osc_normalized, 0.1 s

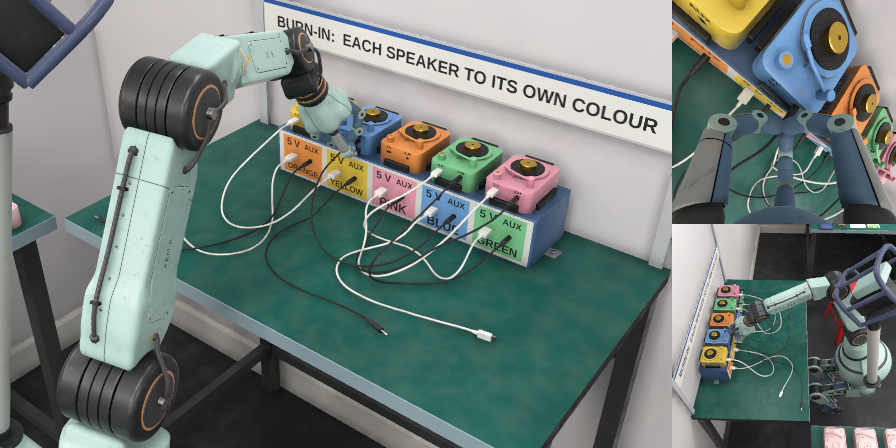R 611 85 124, 54 -13 -83, 17 -95 26, 0, tips 0 -9 132, 6 2 131, -7 6 133. Base. Camera -481 -704 828, 67 50 -54, 60 -80 1

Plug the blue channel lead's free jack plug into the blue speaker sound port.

[0.005, 0.000, -0.003, 0.000, 0.000, 0.000, 0.98, 0.000, 0.000, 0.000, 0.000, 0.000, 0.000, 0.000, 0.000, 0.000, 0.000, 0.000, 0.000]
